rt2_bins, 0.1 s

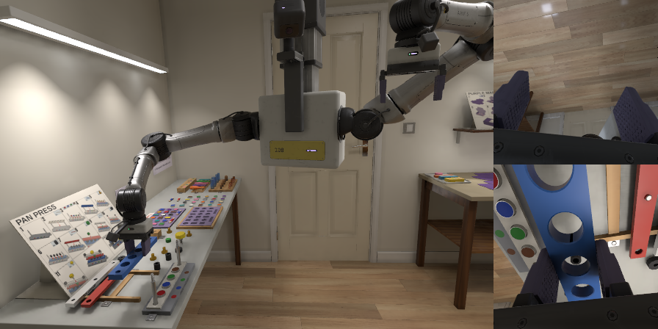R 492 -418 902, 1 0 -100, 36 -93 0, 42. L 342 336 1348, 0 0 -100, 0 -100 0, 94. Base. Camera 1069 288 1333, -88 -44 -19, -44 90 -5

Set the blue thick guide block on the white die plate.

0 123 143 137 128 128 128 169 128 128 128 128 128 128 0 128 128 128
